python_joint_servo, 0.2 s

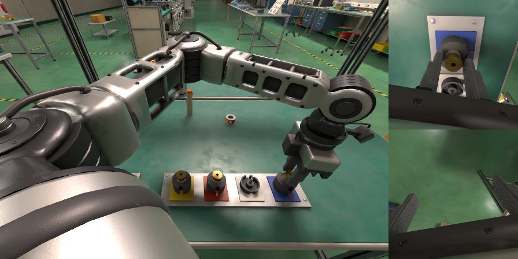R joints 42 106 -6 114 -61 116 -145, 250 -420 282, 0 1 -100, 20 98 1, 110. L joints 93 28 -94 103 93 -87 -159, 415 72 71, 0 0 -100, -81 -59 0, 32. Torso joints 326. Base. Head 49 41. Camera 96 63 407, 50 56 -66, 75 -66 0
right.servo_j([0.727, 1.857, -0.111, 1.991, -1.065, 2.027, -2.522])
right.gripper.move(0.110)
left.servo_j([1.628, 0.488, -1.639, 1.799, 1.614, -1.519, -2.773])
left.gripper.move(0.032)
torso.move(0.326)
base.move(0.000, 0.000, 0.000)
head.move(0.849, 0.721)

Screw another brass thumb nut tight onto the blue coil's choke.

left.servo_j([1.624, 0.490, -1.631, 1.800, 1.612, -1.525, -2.392])
